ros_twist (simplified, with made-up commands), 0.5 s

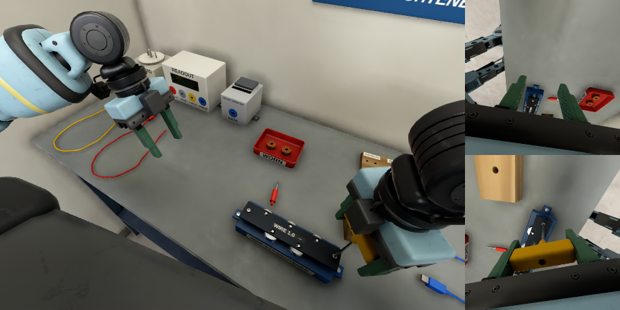R 348 -113 146, 1 1 -100, -90 -43 -1, 75. L 417 273 157, -7 -33 -94, 98 -17 -1, 54. Base. Camera 174 28 484, 61 23 -76, 36 -93 0

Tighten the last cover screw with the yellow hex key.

right_twist: {linear: {x: 0.001, y: 0.000, z: 0.020}, angular: {x: 0.00, y: -0.01, z: 1.26}}
right_gripper: {position: 0.064}
left_twist: {linear: {x: 0.000, y: 0.000, z: 0.000}, angular: {x: 0.00, y: 0.00, z: 0.00}}
left_gripper: {position: 0.054}
cmd_vel: {linear: {x: 0.000, y: 0.000}, angular: {z: 0.000}}
